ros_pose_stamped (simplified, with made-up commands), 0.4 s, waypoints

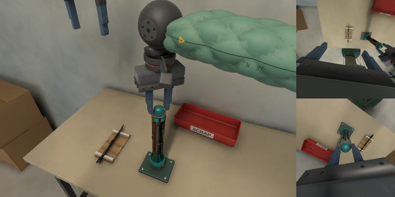R 601 61 1028, 0 0 -100, -79 61 0, 36. L 618 304 1196, 0 0 -100, 0 -100 0, 110. Camera 295 -122 1322, 65 46 -60, 57 -82 -2
right_pose: {position: {x: 0.6009, y: 0.0611, z: 1.0276}, orientation: {x: -0.442, y: 0.897, z: -0.001, w: 0.002}}
right_gripper: {position: 0.0357}
left_pose: {position: {x: 0.6177, y: 0.3039, z: 1.1961}, orientation: {x: 1.000, y: 0.000, z: -0.001, w: 0.001}}
left_gripper: {position: 0.1100}

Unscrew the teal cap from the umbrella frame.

right_pose: {position: {x: 0.5998, y: 0.0604, z: 1.0272}, orientation: {x: -0.026, y: 1.000, z: 0.000, w: 0.000}}
right_gripper: {position: 0.0405}
left_pose: {position: {x: 0.6171, y: 0.3041, z: 1.1964}, orientation: {x: 1.000, y: 0.000, z: -0.001, w: 0.001}}
